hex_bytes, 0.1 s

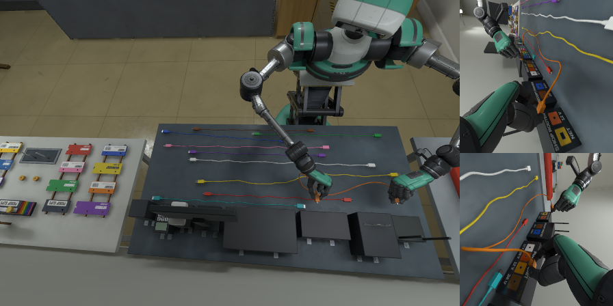R 280 842 181, -5 71 -70, 100 0 -7, 4, tips 16 33 124, 16 60 125, 7 45 63, -10 43 56, -22 42 51. L 573 840 159, -5 72 -70, 100 0 -7, 3, tips 15 -35 124, 15 -61 126, 7 -45 64, -10 -43 56, -22 -42 51. Base. Camera 939, -8 91 41, 100 8 0

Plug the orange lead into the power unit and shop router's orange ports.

80D7FA813800800800FFF80080080080080080080080080080080080080080080080B807815800800800FFF800800800800800800800800800800800800800800800800800800
